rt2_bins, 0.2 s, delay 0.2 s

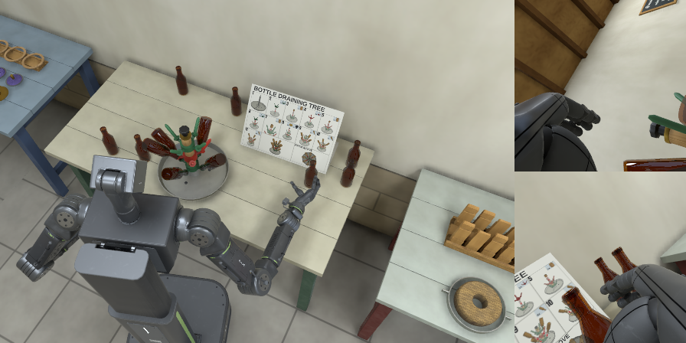R 475 -512 138, 96 26 -14, 28 -95 16, 81, tips 13 -10 103, 18 89 104, 3 90 105, -10 90 103, -23 88 85. L 366 141 246, 95 -31 -4, 14 55 -82, 81, tips 13 11 103, 17 -88 105, 3 -90 105, -10 -90 102, -24 -88 86. Base. Camera -518 -479 1727, 54 9 -84, 14 -99 -1

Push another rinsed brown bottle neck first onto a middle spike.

0 126 124 120 133 126 120 0 128 128 128 128 128 128 128 128 128 128 128 128 128 128 128 128 128 128 128 128 128 0 128 128 128 128 128 128 128 128 128 128 128 128 128 128 128 128 128 128
